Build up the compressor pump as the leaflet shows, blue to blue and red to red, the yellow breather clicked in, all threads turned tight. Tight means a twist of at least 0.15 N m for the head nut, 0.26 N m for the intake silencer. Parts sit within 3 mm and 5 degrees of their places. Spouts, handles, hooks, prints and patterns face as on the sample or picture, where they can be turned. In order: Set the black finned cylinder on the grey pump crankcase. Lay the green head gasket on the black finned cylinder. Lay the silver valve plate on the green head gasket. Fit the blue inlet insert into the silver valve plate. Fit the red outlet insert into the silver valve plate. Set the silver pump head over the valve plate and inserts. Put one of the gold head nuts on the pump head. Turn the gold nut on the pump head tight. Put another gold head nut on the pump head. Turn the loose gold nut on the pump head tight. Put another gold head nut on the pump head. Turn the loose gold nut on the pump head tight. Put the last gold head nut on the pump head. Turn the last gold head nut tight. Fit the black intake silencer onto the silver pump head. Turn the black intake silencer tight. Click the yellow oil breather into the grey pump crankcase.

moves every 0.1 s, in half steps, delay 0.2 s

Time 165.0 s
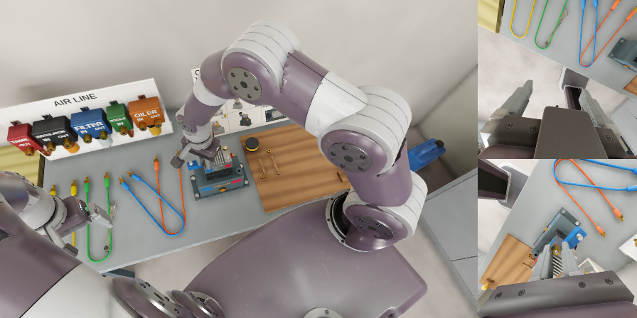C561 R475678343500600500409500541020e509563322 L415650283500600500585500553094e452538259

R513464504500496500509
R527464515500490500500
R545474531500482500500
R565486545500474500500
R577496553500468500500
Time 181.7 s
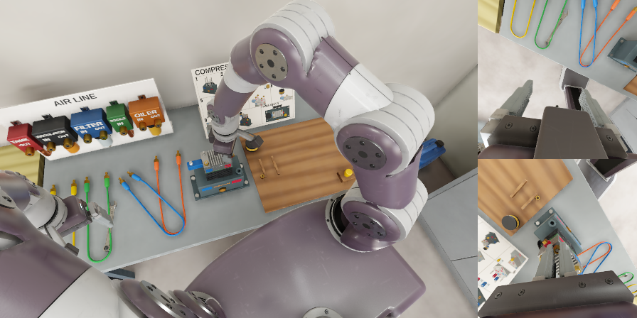C561 R492676348500600500469500405012e519558326 L416649283499600500585500553094e453539258

R503498500501610501500
R503498500501612499500
R503498500501612499500
R501498499503610500500
R501498499503610500500
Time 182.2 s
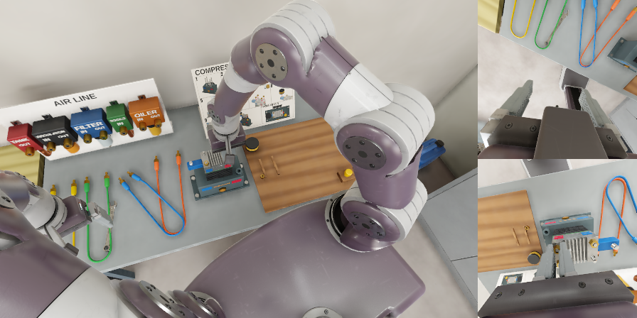C561 R492677348500600499402500479012e519558326 L416650283500600500585500553094e453539258

R501498499501612499500
R501498499501610499500
R501498499503610500500e494496503 Le500502500
R501498499503612500500
R501498499501608499500
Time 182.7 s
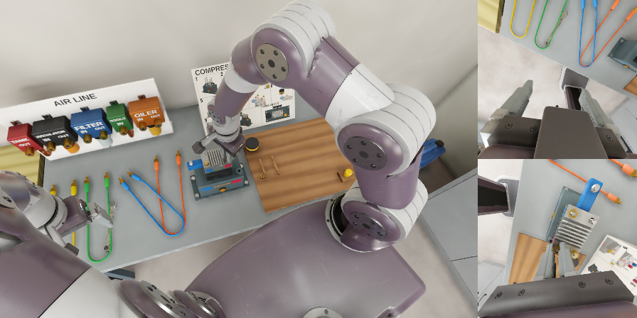C561 R492677348500600500432500574012e519558326 L416649283499600500585500553094e453539258

R501498499501600499500
R501498499503584500500
R501498499503550500500
hold
hold
